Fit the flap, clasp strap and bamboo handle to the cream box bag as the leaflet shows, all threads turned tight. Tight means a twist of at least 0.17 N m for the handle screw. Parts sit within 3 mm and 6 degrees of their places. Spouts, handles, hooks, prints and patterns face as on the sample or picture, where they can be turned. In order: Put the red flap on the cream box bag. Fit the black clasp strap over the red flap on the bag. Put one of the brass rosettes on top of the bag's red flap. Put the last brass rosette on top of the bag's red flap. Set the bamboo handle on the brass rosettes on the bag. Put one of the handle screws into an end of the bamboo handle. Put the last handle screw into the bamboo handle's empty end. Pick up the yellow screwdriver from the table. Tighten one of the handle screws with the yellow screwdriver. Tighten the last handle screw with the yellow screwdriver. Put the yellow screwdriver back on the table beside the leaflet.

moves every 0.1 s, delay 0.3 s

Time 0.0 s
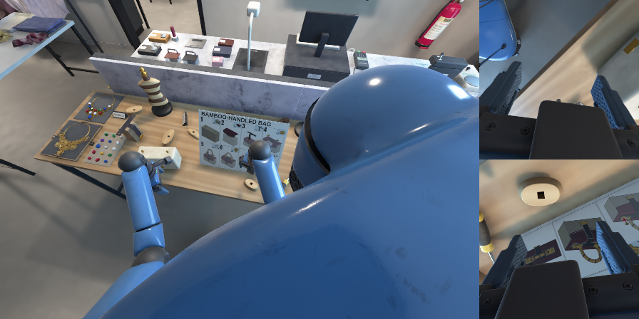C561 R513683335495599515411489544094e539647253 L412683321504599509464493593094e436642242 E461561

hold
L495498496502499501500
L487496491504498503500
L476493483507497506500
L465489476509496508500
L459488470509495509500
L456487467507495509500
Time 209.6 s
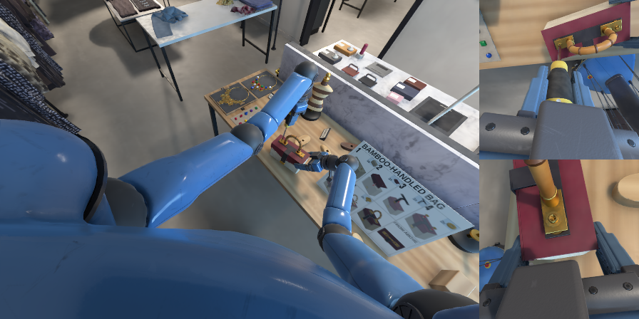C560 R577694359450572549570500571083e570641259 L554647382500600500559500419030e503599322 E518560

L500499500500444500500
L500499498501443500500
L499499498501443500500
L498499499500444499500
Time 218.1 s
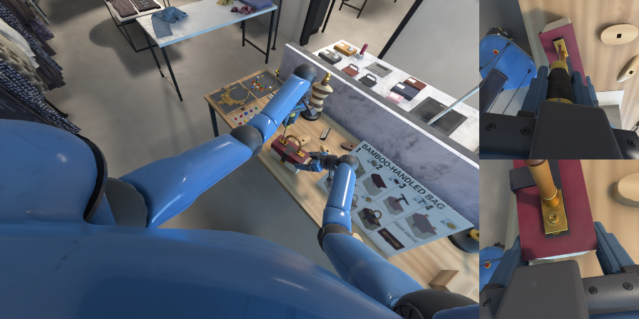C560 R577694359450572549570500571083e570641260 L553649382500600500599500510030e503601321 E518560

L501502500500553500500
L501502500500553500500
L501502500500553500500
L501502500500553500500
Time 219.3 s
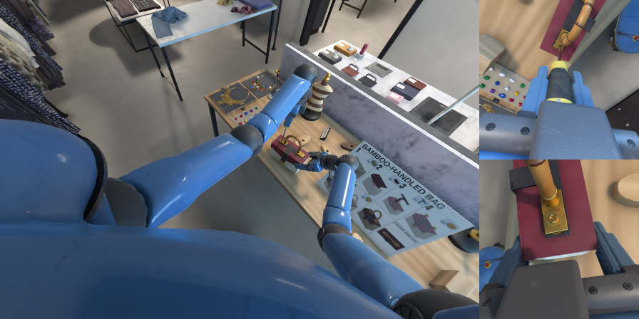C560 R577693359450572549570500571083e571641260 L554649382500600500437500423030e503599322 E518560

L499502499500553499500
L499502499500549499500
L500502500499531500500
hold
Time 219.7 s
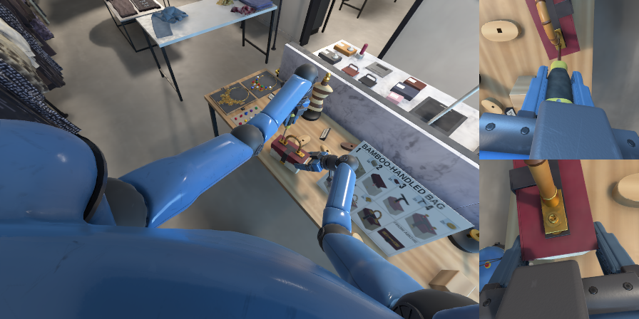C560 R577693359450572549570500571083e570641259 L554649382500600501400500490030e503600321 E518560

hold
L500502500
hold
L500501500
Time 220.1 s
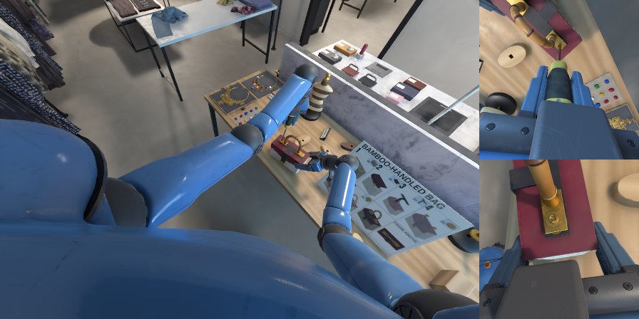C560 R577693359450572548570500571083e570641259 L554649382499600500401499517030e503600321 E518560

L500498500
L499495500500496499500
L499494498501476499500
L500497500500455500500
L500498499500446500500
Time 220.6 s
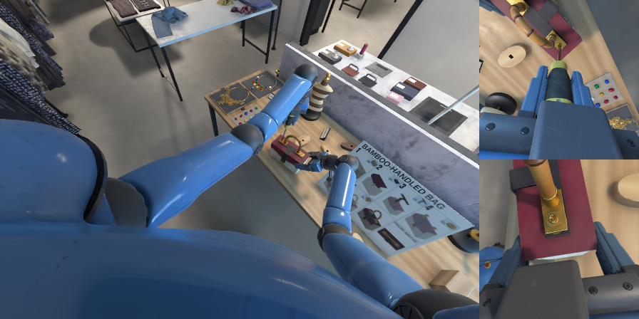C560 R577693359450572549570500571083e570641259 L554648382499600500401500516030e503600321 E518560

L500498500500444500500
L500500500500444500500
L500499501500444500500
L499499500500443500500
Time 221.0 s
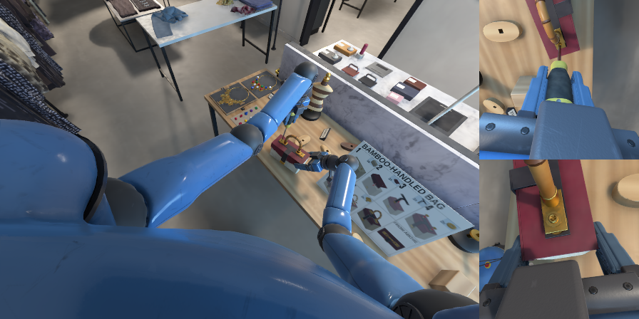C560 R577693359450572549570500571083e570641259 L554647382500600500412500452030e503600321 E518560

L499499500500443500500
L500499500500444500500
L500499500500444500500
L500499499500444500500
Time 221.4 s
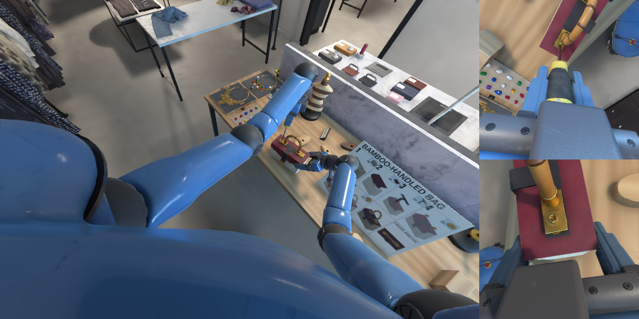C560 R577693359450572549570500571083e570641259 L554647382500600500479500402030e503600321 E518560

L499499499500443500500
L499499500500443500500
L499499500500444500500
L500499500500444500500
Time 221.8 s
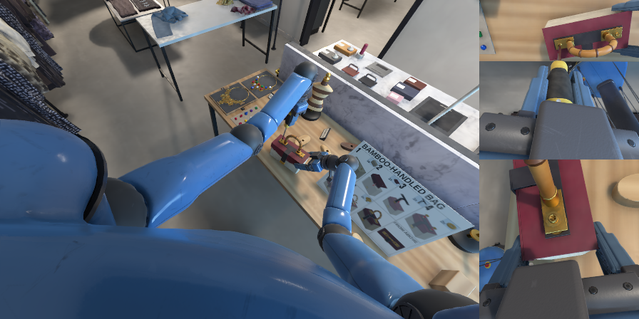C560 R577693359450572549570500571083e570641259 L554647382500600500560500420030e503600321 E518560

L500499499500443500500
L500499499500443500500
L500500498501444500500
L500499498501444500500
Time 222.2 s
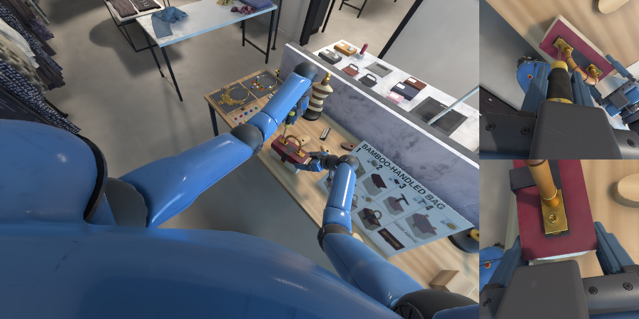C560 R577693359450572549570500571083e570641259 L554647382500600500600500504030e503600322 E518560

L500499499500443500500
L500499500500443500500
L500500500500448500500
L499503500500468499500
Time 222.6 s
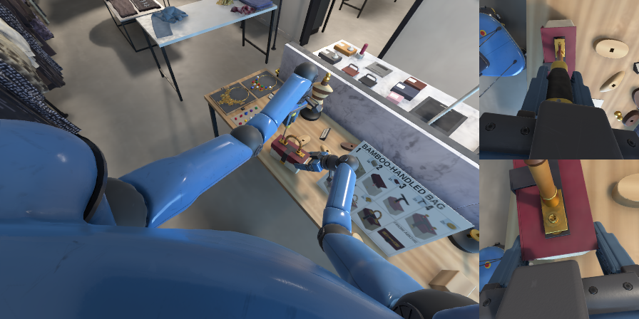C560 R577693359450572549570500571083e570641259 L554647382500600500563500578030e503600321 E518560

L498506500500488499500
L499505500
hold
hold
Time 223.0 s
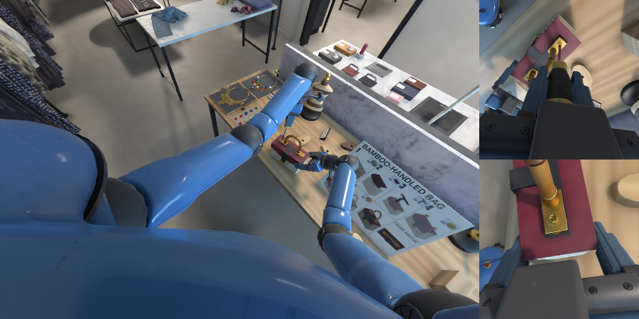C560 R577693359450572549570500571083e570641259 L553649382500600500517500598030e502601321 E518560

L501503499501522501500
L500503499501544500500
L500503500500552500500
L500503501499553500500
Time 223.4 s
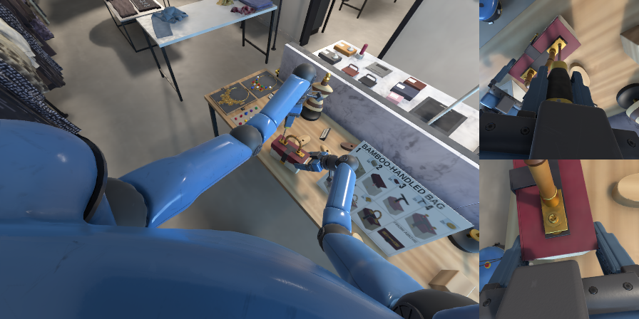C560 R577693359450572549570500571083e570642260 L553649382500600500520500598030e503601321 E518560

L500503500500553500500
L500503500500553500500
L500503500500553500500
L500502500500553500500
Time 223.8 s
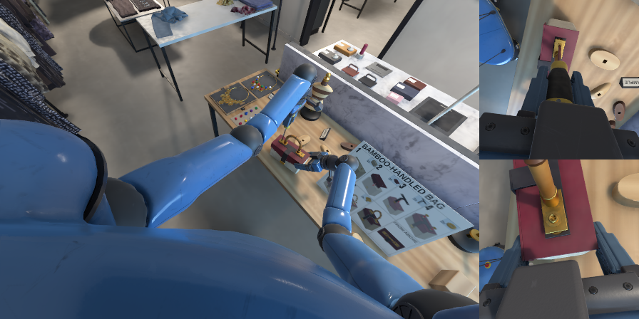C560 R577694359450572549570500571083e570642260 L554649382500600500583500556030e503600321 E518560

L500502500500553500500
L500502500500553500500
L500502500500553500500
L501502500500553500500
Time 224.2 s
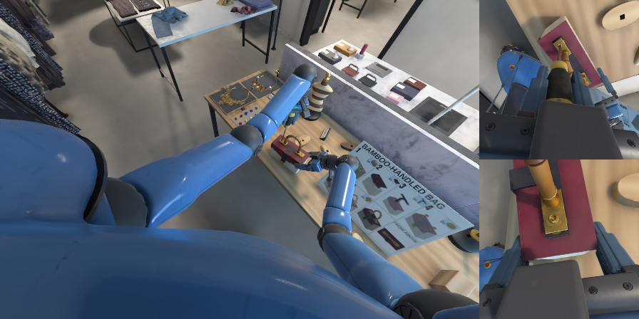C560 R577693359450572549570500571083e570642259 L554649382500600500596500472030e503600321 E518560

L501502500500553500500
L501502499500553500500
L501502499500553500500
L501502499500553500500
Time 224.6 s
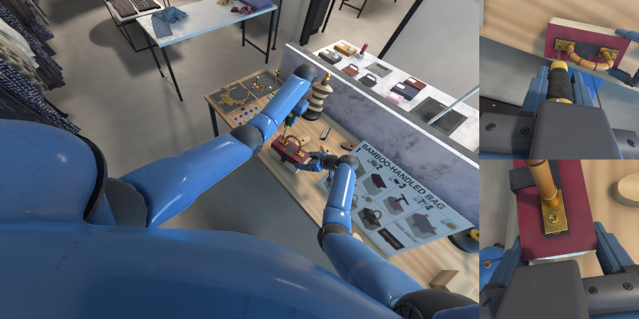C560 R577693359450572549570500571083e570642260 L554649382500600500548501412030e503600321 E518560

L501502500499553500500
L501502500499553500500
L499502499500553499500
L499502499500553499500
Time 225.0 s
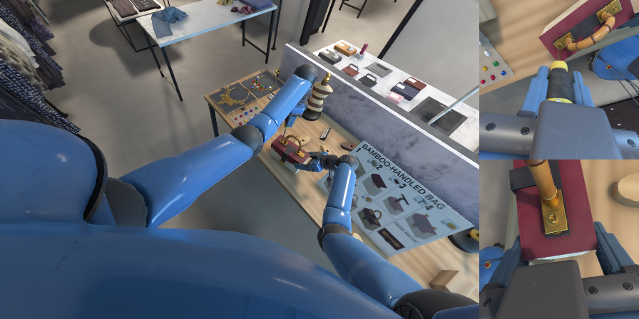C560 R577694359450572549570500571083e570642259 L554649382499600500472500404030e503600321 E518560

L500502499500553500500
L500502499500553500500
L500502500499553500500
L500502500499549500500
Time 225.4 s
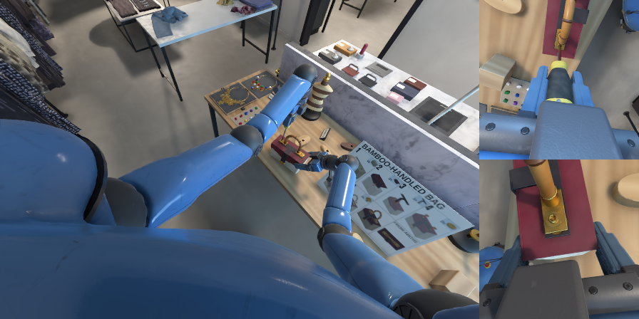C560 R577694359450572549570500571083e570641259 L554649382500600501417500444030e503600321 E518560

L500502499500531500500
hold
hold
hold
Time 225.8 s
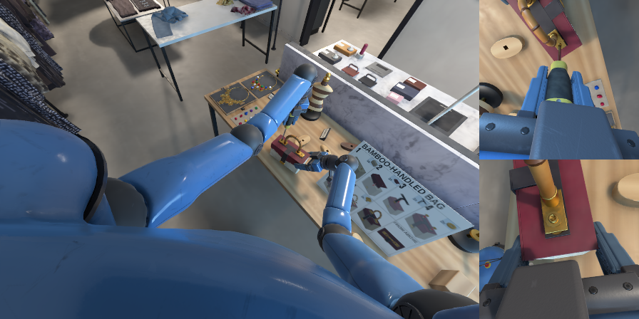C560 R577694359450572548570500571083e570641259 L554649382500600500401500513030e503600321 E518560

L500498499
L500495499500496500500
L500494499500476500500
L499496500500455499500
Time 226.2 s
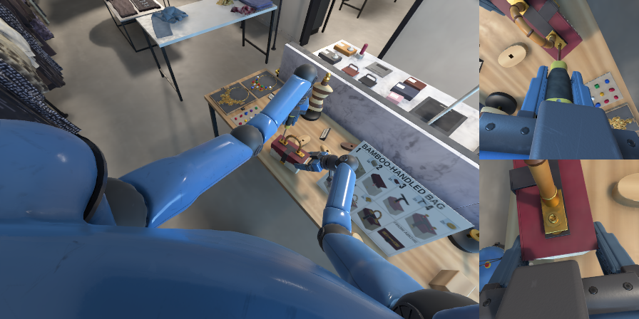C560 R577694359450572549570500571083e570642259 L554649382500600501401500517030e503600321 E518560

L499498500500446499500
L500499500500444500500
L500499500500444500500
L500499500500444500500
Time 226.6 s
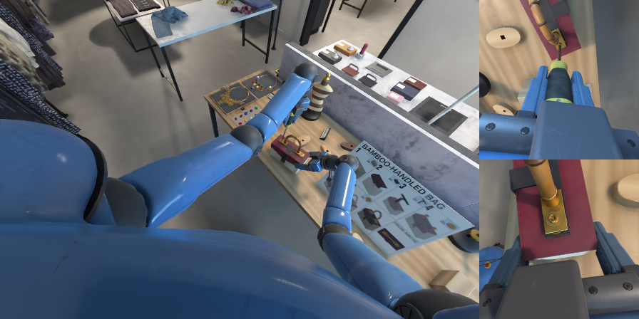C560 R577693359450572549570500571083e570641259 L554648382500600500408501462030e503601321 E518560

L499499500500443500500
L499499500500443500500
L500499500500444500500
L500499500500444500500
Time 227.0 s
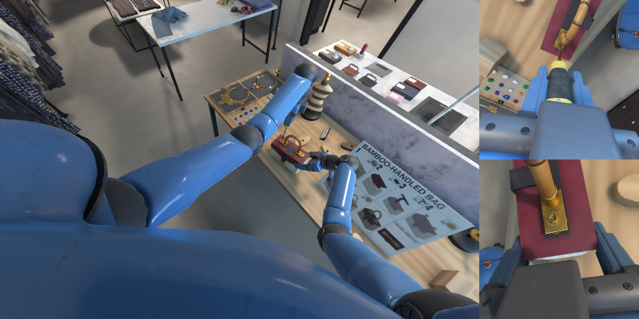C560 R577693359450572549570500571083e570641259 L554648382500600500469500405030e503600321 E518560

L500499499500444500500
L499500499500443500500
L500499500500443500500
L500499500500444500500
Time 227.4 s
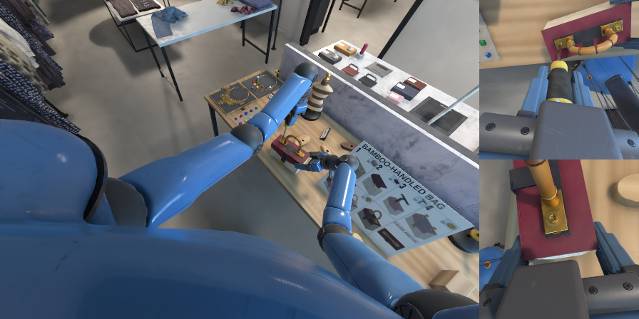C560 R577693359450572549570500571083e570641259 L554648382500600500551500414030e503600321 E518560

L498499499500444499500
L499500499500443500500
L500499499500443500500
L501498498501444500500
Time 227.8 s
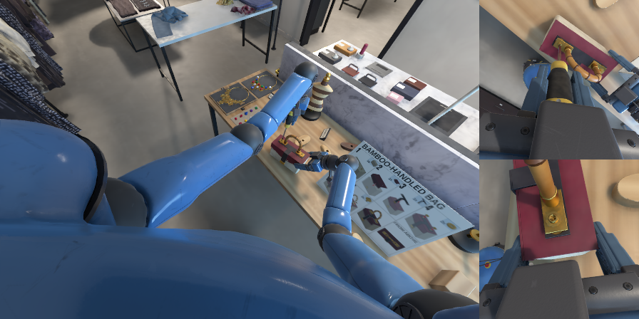C560 R577693359450572549570500571083e570641259 L553648382500600500598500482030e503600321 E518560

L500499499500444500500
L500499500500443500500
L500499501500443500500
L500500498501448500500
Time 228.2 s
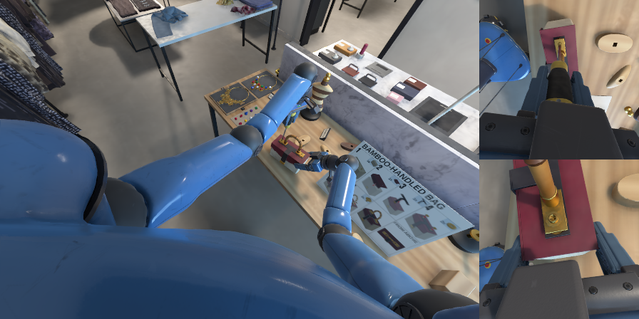C560 R577693359450572549570500571083e570641259 L554648382500600500578500563030e503600321 E518560

L500503498501467500500
L500507499
L500505500
hold
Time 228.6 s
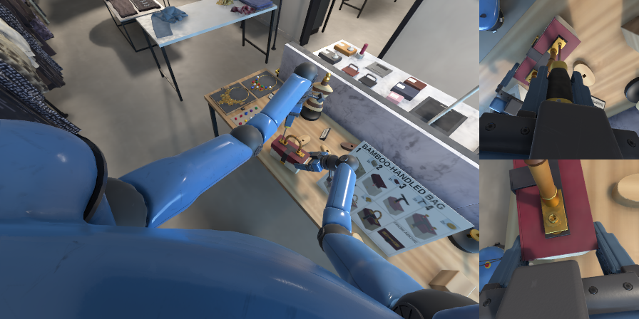C560 R577693359450572549570500571083e570641259 L554648382500600501519499598030e503601321 E518560

hold
L500503501499516500500
L500503501499533500500
L498503500500539499500
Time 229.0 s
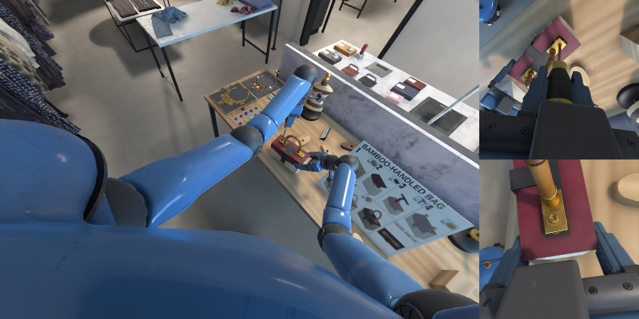C560 R577694359450572549570500571083e570642260 L554649382499600501520500598030e503601321 E518560

L498503500500540499500
L500503500500540500500
L500502500500540500500
L500502500500540500500
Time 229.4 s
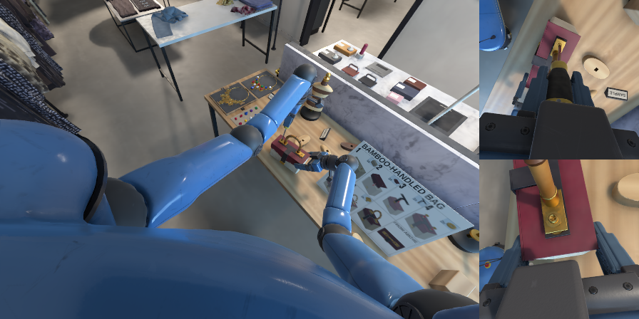C560 R577694359450572549570500571083e570642260 L553649382500600500564500577030e503601321 E518560

L500502500500540500500
L500502500500540500500
L500502500500540500500
L500502500500540500500
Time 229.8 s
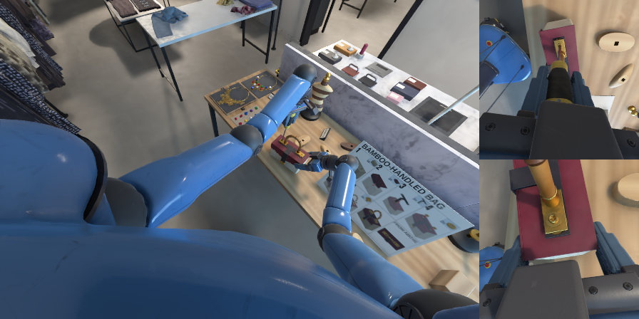C560 R577694359450572549570500571083e570642259 L554649382500600500598500521030e503600321 E518560

L499502500500540499500
L499502500500540499500
L500502500500540500500
L500502500500540500500
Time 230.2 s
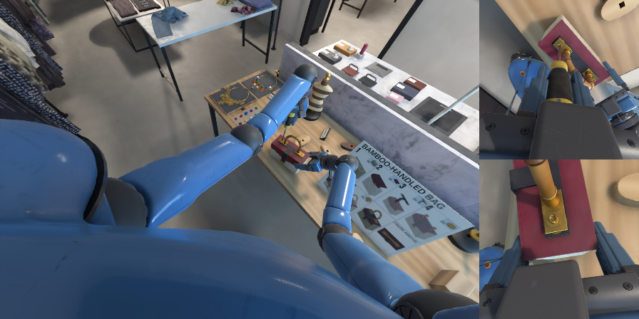C560 R577694359450572548570500571083e570642259 L554649382500600500595500470030e503600321 E518560

L500502500500540500500
L500502500500539500500
L500502500500540500500
L500502500500540500500
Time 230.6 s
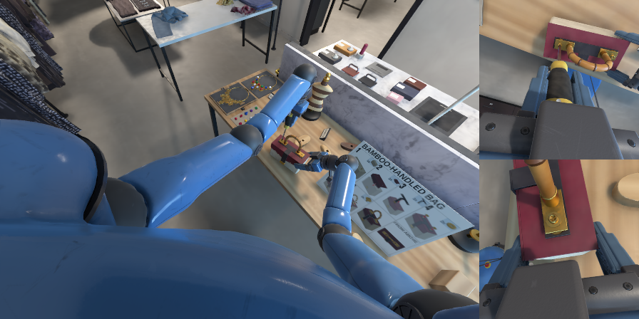C560 R577694359450572548570500571083e570642259 L554649383500600500562500422030e503600322 E518560

L500502499500540500500
L500502499500540500500
L500502499500540500500
L500502499500540500500
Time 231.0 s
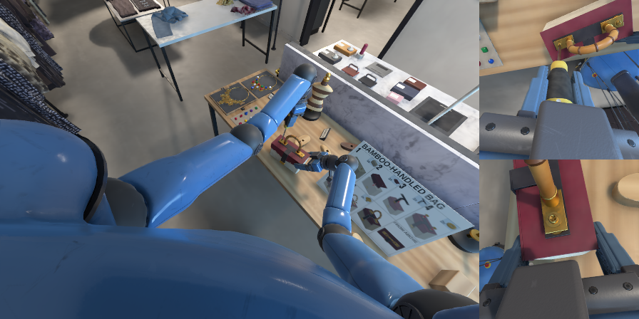C560 R577694359450572548570500571083e570641259 L554649383500600500509500400030e503600322 E518560

L500502499500540500500
L500502499500540500500
L500502499500540500500
L500502499500540500500
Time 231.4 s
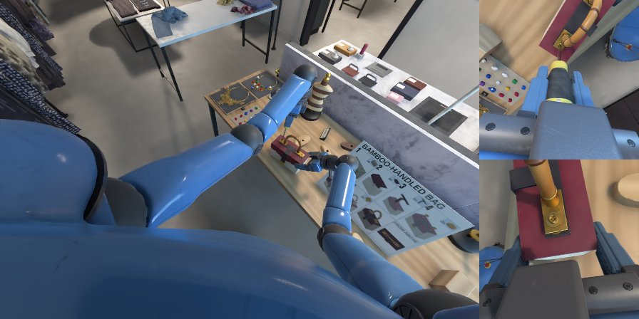C560 R577694359450572549570500571083e570642259 L554649382500600500452500412030e503600321 E518560

L499502499500540499500
L499502499500540499500
L500502499500540500500
L500502499500540500500
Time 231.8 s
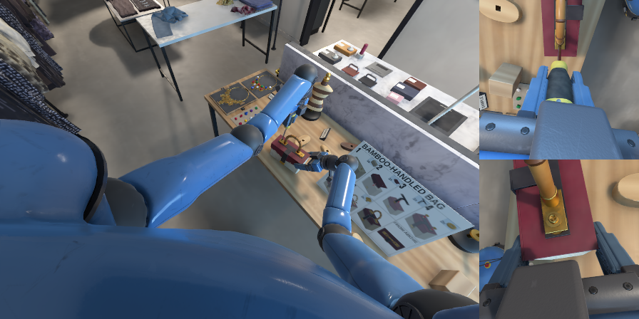C560 R577694359450572549570500571083e570641259 L554649382500600501411500454030e503600321 E518560

L500502500499537500500
L499502500499525500500
R500500500500499500500 L499499499500491500500
hold
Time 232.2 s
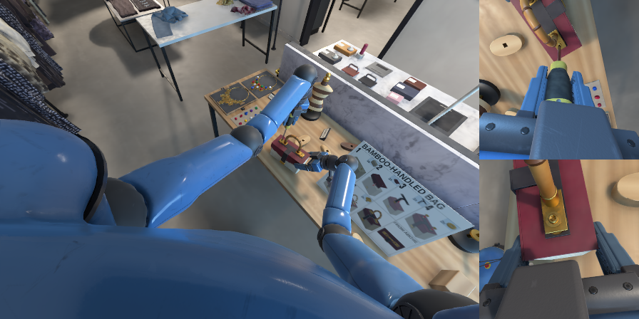C560 R577694359452572550572500569083e570642259 L554649383501600501400501508031e503600321 E518560

hold
hold
hold
L500501498500503501500
